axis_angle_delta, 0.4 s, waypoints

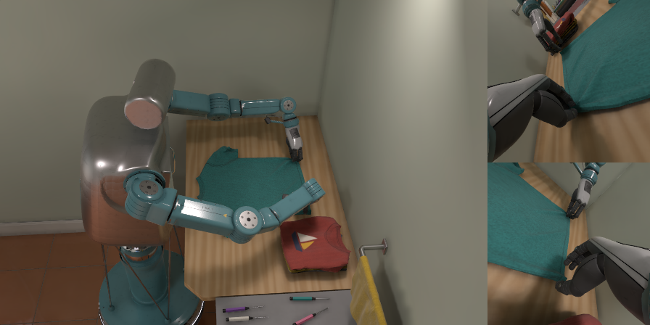R 636 -58 817, 0 0 -100, 38 93 0, 36, tips 15 21 124, 21 72 125, 4 73 125. L 649 222 792, 7 0 -100, -24 97 -1, 1, tips 16 -41 122, 21 -57 124, 4 -57 124. Base. Camera 221 -1196 2220, 11 70 -71, 99 -14 2

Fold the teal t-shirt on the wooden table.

right position: -1.3 0.6 1.7; rotation: -0.03 -0.01 1.00 1.4; gripper: 3.9; thumb: 0.1 -0.1 0.0; index: 0.0 0.1 0.0; middle: 0.0 0.2 0.0
left position: 0.0 0.0 0.0; gripper: 0.0; thumb: 0.0 -1.0 -0.4; index: 0.0 0.7 -0.2; middle: 0.0 0.3 -0.1
base: 0.0 0.0 0.0
